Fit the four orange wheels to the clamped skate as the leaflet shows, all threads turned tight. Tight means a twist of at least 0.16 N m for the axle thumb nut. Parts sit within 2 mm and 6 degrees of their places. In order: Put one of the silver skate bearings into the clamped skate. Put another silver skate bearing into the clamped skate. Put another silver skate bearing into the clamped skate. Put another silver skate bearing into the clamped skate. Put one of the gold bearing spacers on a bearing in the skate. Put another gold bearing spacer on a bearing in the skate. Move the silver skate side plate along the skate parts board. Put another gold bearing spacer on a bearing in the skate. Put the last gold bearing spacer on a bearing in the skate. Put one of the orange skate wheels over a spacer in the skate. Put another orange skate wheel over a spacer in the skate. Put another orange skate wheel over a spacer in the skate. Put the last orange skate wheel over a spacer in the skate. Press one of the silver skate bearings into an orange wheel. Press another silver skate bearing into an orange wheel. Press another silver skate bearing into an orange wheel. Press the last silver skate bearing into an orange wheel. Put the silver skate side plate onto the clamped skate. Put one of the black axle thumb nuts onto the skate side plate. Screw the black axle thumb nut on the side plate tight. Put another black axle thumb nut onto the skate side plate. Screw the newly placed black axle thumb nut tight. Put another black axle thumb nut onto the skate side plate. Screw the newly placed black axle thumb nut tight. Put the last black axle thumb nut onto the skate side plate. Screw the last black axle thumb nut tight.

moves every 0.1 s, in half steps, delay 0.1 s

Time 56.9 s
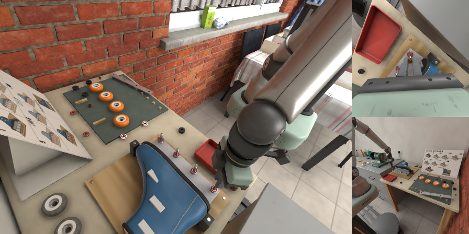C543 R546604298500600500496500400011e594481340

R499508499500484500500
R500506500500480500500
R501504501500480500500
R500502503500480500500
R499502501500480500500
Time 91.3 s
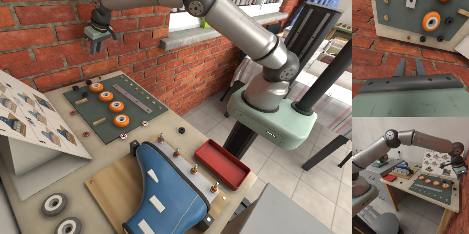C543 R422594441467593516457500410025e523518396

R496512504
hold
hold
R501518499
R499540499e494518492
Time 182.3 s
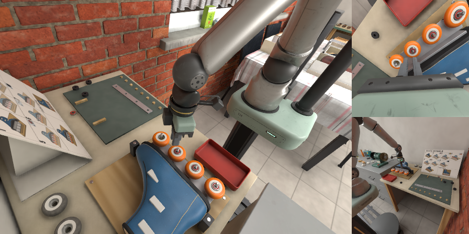C543 R513599328499600499519500402013e576479353

R407486543499490507522
R408492544499488507500
R407496543499488507500
R405500544499490507500
R405504544499490507500
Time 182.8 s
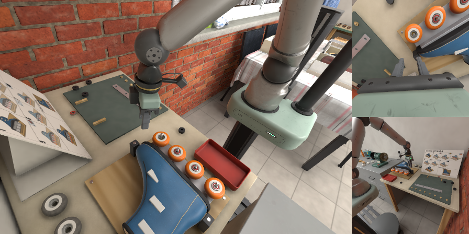C543 R488594340493600498529500404035e564483357

R405506544496488507500
R405508544496490507500
R407512543497490508500e443542517
R408514541497488508500
R407516543497490508500
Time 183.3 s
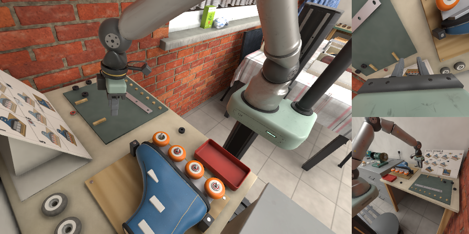C543 R462596352487599494539500408035e548493363

R407520545497490508500
R410526540497488506500
R410528540497490506500
R412534540496490507500
R415540540496490507500
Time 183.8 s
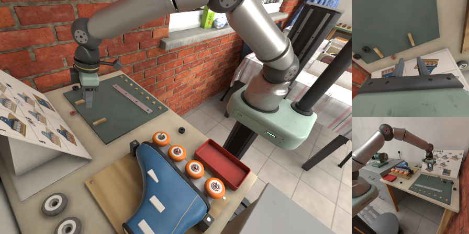C543 R437602363482598490548500412035e531510371

R422548535496490507500
R431554530496490507500
R451556521497492506500
R470554513499494504500
R486540503
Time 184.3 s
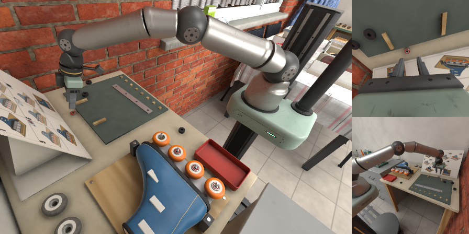C543 R417616372479597485556500417035e517536382

R494528500
R499514501
R500504500
hold
hold
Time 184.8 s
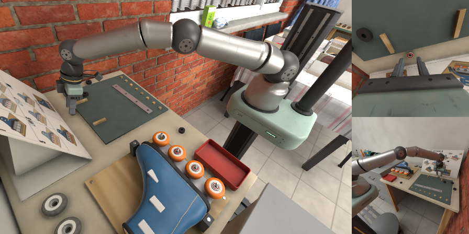C543 R415622373478596484557500418035e516542383

R500512500
R500522500
R500524500
R500516500
R500510500
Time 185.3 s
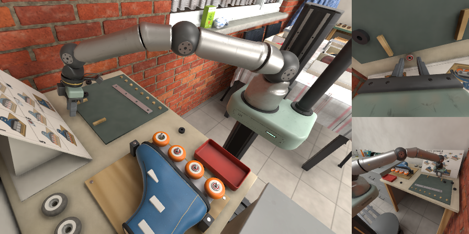C543 R415626373478596484557500418035e516544383

hold
hold
R500498500500500500466
hold
hold
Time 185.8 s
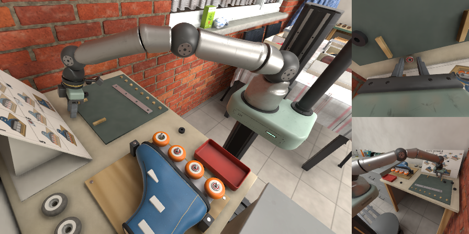C543 R415627373478596484557500418027e515545383

hold
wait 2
R500482500
R501460499500502500500
R518438493500514500500
R537428486500526500500
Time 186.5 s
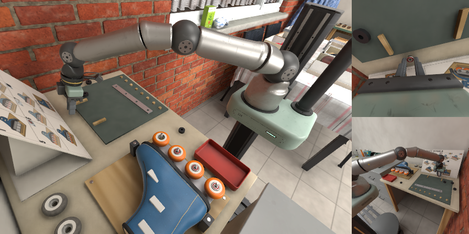C543 R415623373477596484557500418021e516542383

R558430476500532500500
R572444473501536499500e558388445
R582456472501538499500e564402439
R585464469500538500500e566416442
R588472469499536499500
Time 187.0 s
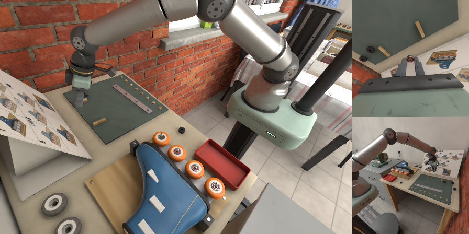C543 R432606366473596492529500404021e530512371

R589476467500536497500
R590480466501538499500
R590482466501538499500
R590484466501538499500
R590488466501538499500
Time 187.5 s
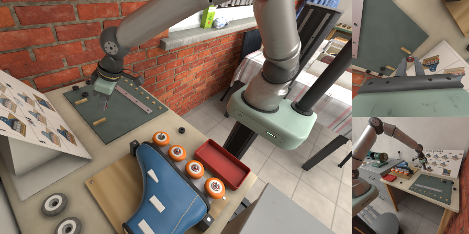C543 R456599357472596501494500400021e549495356

R592492465501536499500
R592494465499536499500
R590496466499538499500
R590500466501538499500
R590504466501536499500e575498450
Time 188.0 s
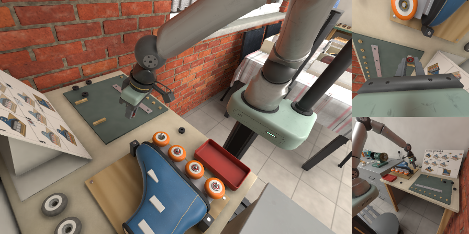C543 R481597348475596510460499409021e569487344

R586508467501534499500e571502455
R576514472500528500500
R559522477500520500500
R535524487500512500500
R514524494
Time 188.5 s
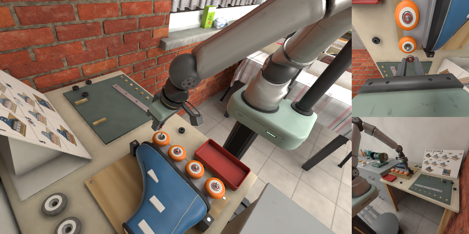C543 R503600340479596517436500424021e586487334

R504514499
hold
R500500500
hold
hold
hold
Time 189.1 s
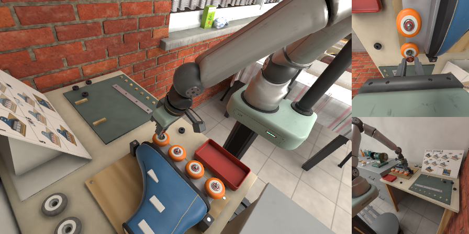C543 R505603339479596518434500425021e586489333

R499506499500490500500
R499510499500478500500
R500510500500472500500
R500508500500472500500
R499506499500472500500
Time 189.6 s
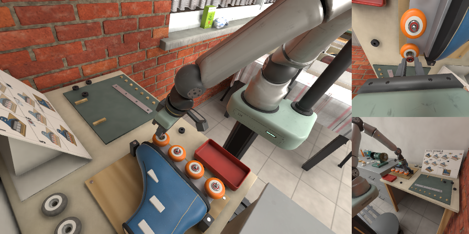C543 R505605339476596514447500415021e585487335

R499508499500470500500
R499510499499470499500
R499510499500474497500
R500502500501482499500
R500496500500490500500
